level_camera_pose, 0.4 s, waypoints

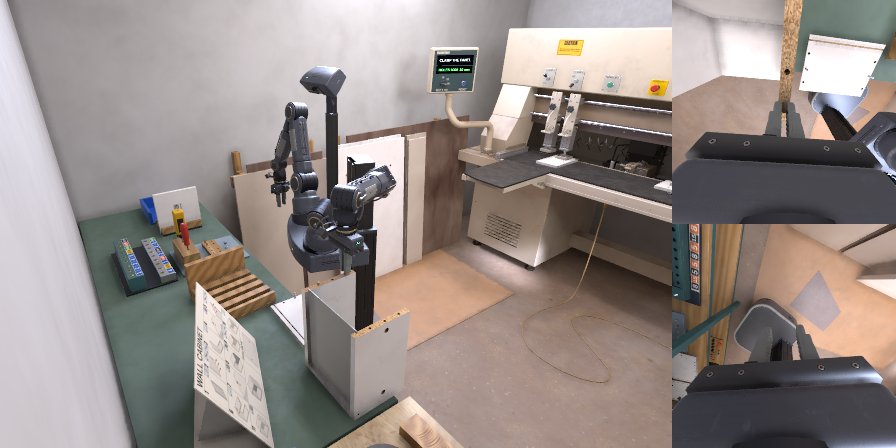R -306 864 2075, 0 100 0, 50 0 87, 34. L 24 641 1040, 0 100 0, -58 0 82, 6. Base. Camera 946, 0 43 90, 100 1 0
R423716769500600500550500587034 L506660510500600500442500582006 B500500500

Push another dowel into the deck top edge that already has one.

L506661510500600500443500582021
